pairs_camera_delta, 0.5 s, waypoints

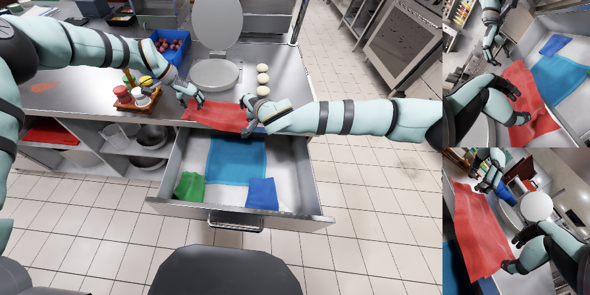R 85 -121 585, -3 20 98, -32 -93 18, 35, tips 13 15 104, 18 62 105, 4 63 105. L -105 -147 607, 2 48 88, -100 -6 6, 34, tips 13 -16 104, 18 -63 105, 3 -63 105. Base. Head 6 46. Camera 1326, -2 -57 -82

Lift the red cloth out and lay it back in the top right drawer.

R: position x=+10 y=-24 z=-7 rotation rx=-1.5 ry=-0.9 rz=-21.3 grip=-1 thumb thumb_x=+0 thumb_y=+1 thumb_z=+0 index index_x=+0 index_y=+0 index_z=+0 middle middle_x=+0 middle_y=+0 middle_z=+0 | L: position x=+41 y=+3 z=-25 rotation rx=+3.6 ry=+1.3 rz=+0.4 grip=+1 thumb thumb_x=+0 thumb_y=+0 thumb_z=+0 index index_x=+0 index_y=+0 index_z=+0 middle middle_x=+0 middle_y=+0 middle_z=+0 | base forward=+0 left=+0 turn_left=+0.0 | head pan=+0.1 tilt=+0.0
